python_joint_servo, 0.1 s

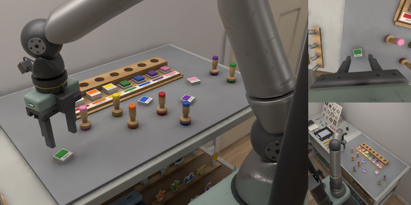R joints -31 17 18 104 -6 60 34, 369 339 933, 0 -1 -100, 29 -96 0, 54. Torso joints 401. Camera -229 556 1371, 67 -54 -51, -64 -77 -1
arm.servo_j([-0.542, 0.298, 0.310, 1.812, -0.105, 1.054, 0.594])
arm.gripper.move(0.054)
torso.move(0.401)

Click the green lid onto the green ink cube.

arm.servo_j([-0.550, 0.319, 0.317, 1.842, -0.114, 0.997, 0.582])
